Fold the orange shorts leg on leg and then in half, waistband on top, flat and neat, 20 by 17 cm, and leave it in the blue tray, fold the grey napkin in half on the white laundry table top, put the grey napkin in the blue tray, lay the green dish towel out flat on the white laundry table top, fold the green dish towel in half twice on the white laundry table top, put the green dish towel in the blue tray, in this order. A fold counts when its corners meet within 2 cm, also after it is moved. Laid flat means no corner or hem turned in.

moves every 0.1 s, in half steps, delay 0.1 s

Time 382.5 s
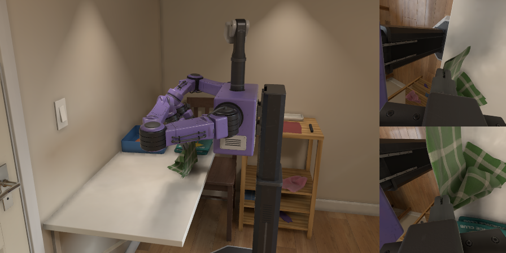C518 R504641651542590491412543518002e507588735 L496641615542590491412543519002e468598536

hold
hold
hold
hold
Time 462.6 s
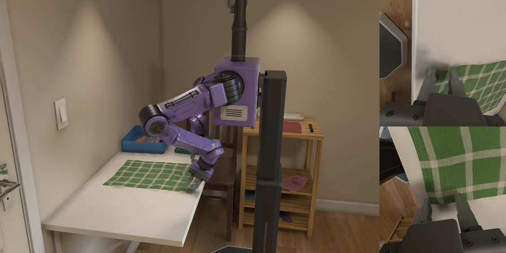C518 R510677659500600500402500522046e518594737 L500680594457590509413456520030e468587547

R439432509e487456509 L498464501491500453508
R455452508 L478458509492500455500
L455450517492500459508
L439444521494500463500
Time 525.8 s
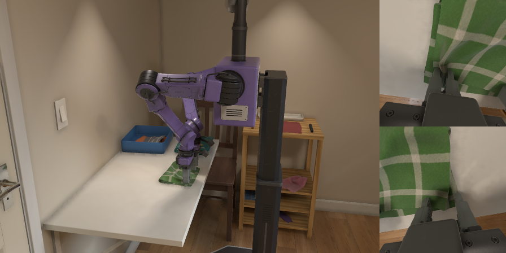C518 R506680649501600500521500598044e502586723 L496682614501600500522500598011e462560575

R499510498500500500490
R498502496
R498500496500500500492
hold
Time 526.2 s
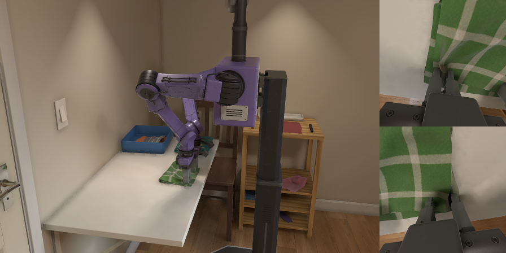C518 R505682649501600500521500598024e502588723 L496682614501600500522500598011e462560575

R500500496500500500495
hold
R500500496500500500494
R498500496
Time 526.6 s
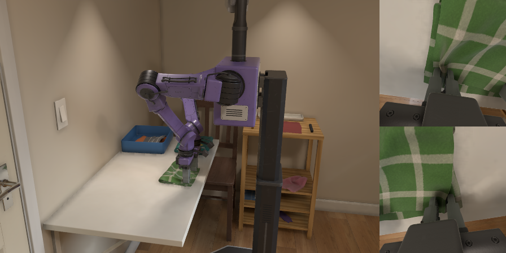C518 R505682648501600500521500598013e502588722 L496682614501600500522500598011e462560575

R498500496500500500494
R498500496500500500494
hold
R498502496
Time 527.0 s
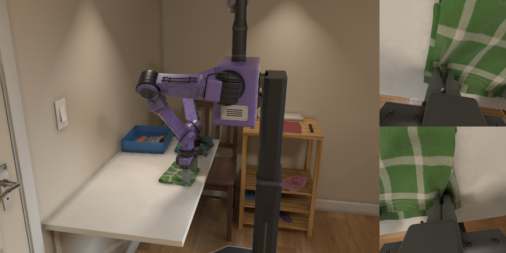C518 R505682647501600500521500598006e501588722 L496682614501600500522500598011e462560575

hold
hold
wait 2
R494478501498500492500 L496476500497498495500
R486454503496498484500 L489450501494498485500
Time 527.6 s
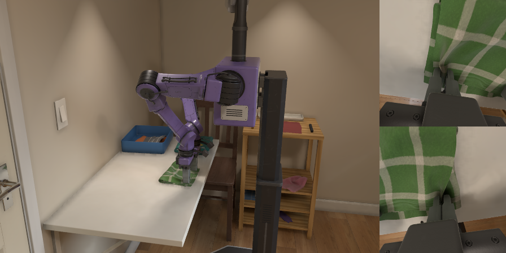C518 R505682647501600500521500598006e501588721 L496682614501600500522500598011e462560575

R471430506493498474500e501454527 L477428503491498475500
R464420510491496466495e505454531 L467420506491496466500
R457416509489496463500 L460416510491496462500
R455414510490496460500 L461414512490494460500
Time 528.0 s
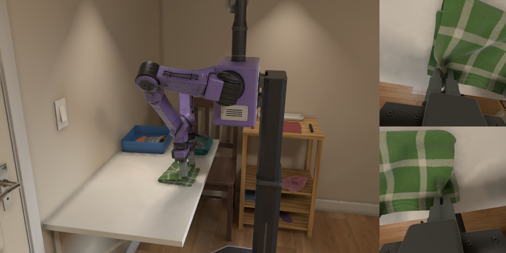C518 R502672648513599497520500598003e501581725 L493672614512599496520501598010e463551572

R456408507490496460500e497462508 L463408511489496458500
R459402508490496460500 L465404507491496457500
R463398508489496458500 L467398506491496457500
R468398508490494460500e487464489 L473396505491494457500
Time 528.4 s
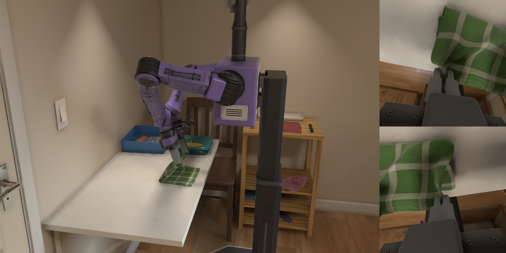C518 R495659649533594493518501598003e501574727 L487659616532594492518502598010e463546562

R483394502491494462500e489462488 L490394503491496462500
R505392497493494465500e491460491 L511392499493496465500
R522390495495496469500e493456495 L526390493492496468500
R529394494496496471500e496456497 L532392492491496471500
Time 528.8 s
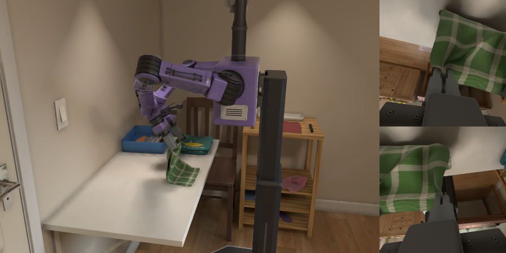C518 R490639650555582488516504599003e500567726 L483639617555583489516502599010e465543557

R533404494496498475500e500460500 L534402491493498474500
R533418494499498480500e505462504 L534418491494500480500
R536428495499500485500e505468506 L534428491494500485500
R535432493500500487500e508468507 L534432491496500488500
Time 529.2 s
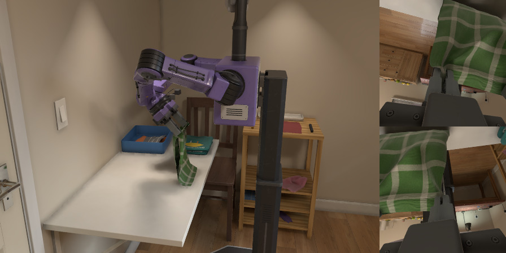C518 R495622649567573487515504599003e500560726 L489622616567573488515503599010e467538553

R535432493498500488500e507468505 L535430493496500488500
R533436494498500488500e506474503 L534436491498500488500
R522454495 L524454494
R512476498
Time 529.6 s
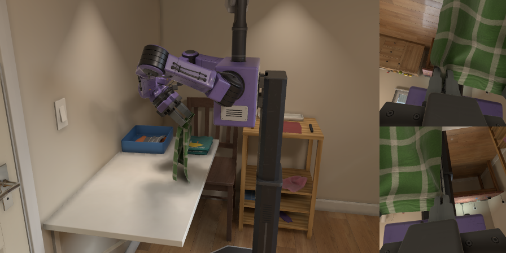C518 R501610648572568486515504599003e501555727 L495610615572568486515504599010e470534549

hold
hold
L500500500
hold
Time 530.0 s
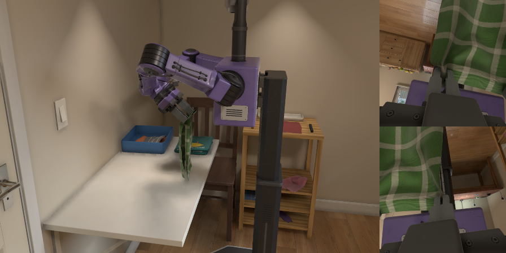C518 R503607648573567486515504599003e501553728 L496607614573566486515504599010e471533548

R500500500
hold
hold
hold
